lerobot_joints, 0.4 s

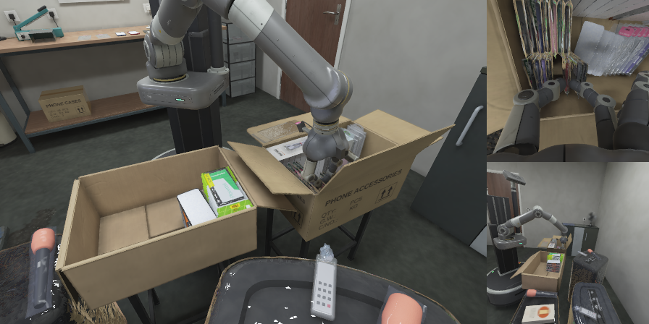R joints -46 53 26 80 -31 56 -75, 330 608 605, -11 12 -99, -66 74 16, 4, tips 0 -15 176, 30 122 160, 0 12 178, -30 122 160. Torso joints 495. Camera 930 546 1075, -78 -23 -58, -27 96 -2
{"j1.pos": -46.1, "j2.pos": 52.9, "j3.pos": 25.8, "j4.pos": 79.9, "j5.pos": -30.7, "j6.pos": 56.2, "j7.pos": -74.6, "grip.pos": 3, "thumb_x.pos": 0.0, "thumb_y.pos": -14.9, "thumb_z.pos": 175.9, "index_x.pos": 30.3, "index_y.pos": 121.6, "index_z.pos": 159.8, "middle_x.pos": 0.0, "middle_y.pos": 12.3, "middle_z.pos": 178.1, "ring_x.pos": -30.3, "ring_y.pos": 121.6, "ring_z.pos": 159.8, "t1.pos": 494.9}

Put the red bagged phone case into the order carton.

{"j1.pos": -46.0, "j2.pos": 53.2, "j3.pos": 25.8, "j4.pos": 80.1, "j5.pos": -30.7, "j6.pos": 55.7, "j7.pos": -74.5, "grip.pos": 2, "thumb_x.pos": 0.0, "thumb_y.pos": -12.7, "thumb_z.pos": 176.2, "index_x.pos": 30.3, "index_y.pos": 124.6, "index_z.pos": 156.8, "middle_x.pos": 0.0, "middle_y.pos": 10.4, "middle_z.pos": 178.1, "ring_x.pos": -30.3, "ring_y.pos": 124.6, "ring_z.pos": 156.8, "t1.pos": 494.9}
